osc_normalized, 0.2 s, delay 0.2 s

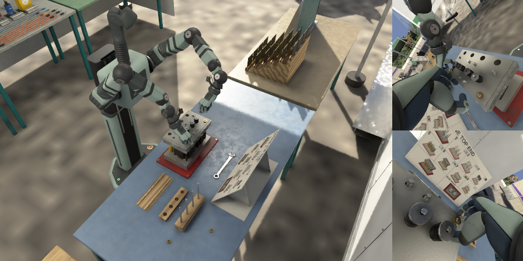R 521 -117 198, 0 0 -100, 99 -16 0, 11, tips 14 23 91, 14 56 91, 5 36 62, -8 33 55. L 522 70 281, 0 0 -100, 21 98 0, 15, tips 14 -20 91, 14 -58 91, 5 -37 63, -8 -34 55. Base. Camera 1148 -945 1428, -38 56 -74, 84 55 -1

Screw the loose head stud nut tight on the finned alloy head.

[-0.002, 0.007, 0.002, -0.002, 0.002, 0.389, 0.74, 0.000, 0.000, 0.000, 0.000, 0.000, 0.000, 0.000, 0.000, 0.000, 0.000, 0.000, 0.000, 0.000, 0.005, 0.000, 0.000, 0.000, 0.000, 0.64, 0.000, 0.000, 0.000, 0.000, 0.000, 0.000, 0.000, 0.000, 0.000, 0.000, 0.000, 0.000, 0.000, 0.000, 0.000]
